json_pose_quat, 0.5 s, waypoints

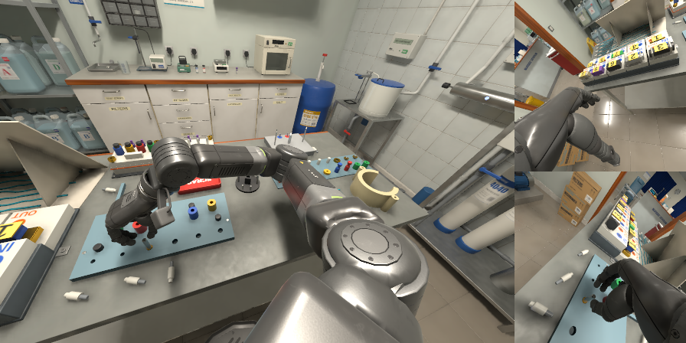R 412 -51 78, 3 4 -100, 50 86 5, 22, tips 15 29 124, 23 65 125, 6 65 125, -10 40 66, -21 39 60. L 260 523 329, 0 0 -100, -100 0 0, 96, tips 15 12 123, 21 -106 124, 4 -106 125, -13 -107 122, -28 -104 102. Base. Head -48 38. Camera 99 -63 474, 46 -59 -66, -74 -67 8
{"right": {"position": [0.412, -0.051, 0.078], "rotation": [0.009, 0.260, 0.965, 0.025], "gripper": 0.022, "thumb": [0.015, 0.029, 0.124], "index": [0.023, 0.065, 0.125], "middle": [0.006, 0.065, 0.125], "ring": [-0.010, 0.040, 0.066], "little": [-0.021, 0.039, 0.060]}, "left": {"position": [0.260, 0.523, 0.329], "rotation": [0.002, 0.708, -0.707, -0.001], "gripper": 0.096, "thumb": [0.015, 0.012, 0.123], "index": [0.021, -0.106, 0.124], "middle": [0.004, -0.106, 0.125], "ring": [-0.013, -0.107, 0.122], "little": [-0.028, -0.104, 0.102]}, "base": [0.000, 0.000, 0.000], "head": [-0.841, 0.655]}

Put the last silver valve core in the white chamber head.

{"right": {"position": [0.413, -0.051, 0.063], "gripper": 0.017, "thumb": [0.015, 0.032, 0.124], "index": [0.023, 0.062, 0.125], "middle": [0.006, 0.061, 0.125]}}
